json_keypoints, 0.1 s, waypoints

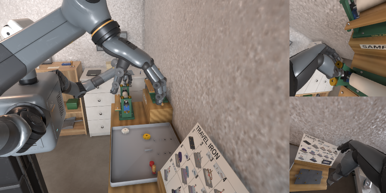R 412 -331 590, 0 0 -100, 91 -42 0, 96, tips 17 -13 122, 29 106 123, 6 107 125, -18 107 121. L 516 685 198, 0 -1 -100, -72 -70 1, 28, tips 17 -25 124, 26 -69 124, 6 -69 124, -13 -41 62. Base. Camera 339 -730 775, 20 88 -44, 97 -22 1
{"right": {"points": [412.2, -331.7, 710.0, 359.4, -306.7, 590.2, 464.4, -355.9, 589.8], "thumb": [16.8, -12.7, 121.9], "index": [29.1, 106.0, 123.5], "middle": [5.6, 107.0, 124.6], "ring": [-18.0, 106.8, 121.1]}, "left": {"points": [516.7, 685.3, 318.0, 499.1, 668.1, 198.1, 533.2, 701.4, 197.8], "thumb": [17.0, -24.6, 123.7], "index": [25.5, -68.8, 124.3], "middle": [5.6, -68.7, 124.2], "ring": [-13.2, -40.7, 62.1]}, "base": [0.0, 0.0, 0.000]}

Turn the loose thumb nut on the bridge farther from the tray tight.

{"right": {"points": [412.7, -331.1, 709.3, 359.8, -306.2, 589.6, 464.9, -355.3, 589.1]}, "left": {"points": [518.6, 685.2, 317.4, 506.0, 663.5, 197.5, 529.6, 705.9, 197.2], "thumb": [17.3, -24.7, 123.7], "index": [25.2, -68.7, 124.3], "middle": [5.6, -69.3, 124.1], "ring": [-13.3, -40.3, 65.1]}, "base": [0.0, 0.0, -0.001]}
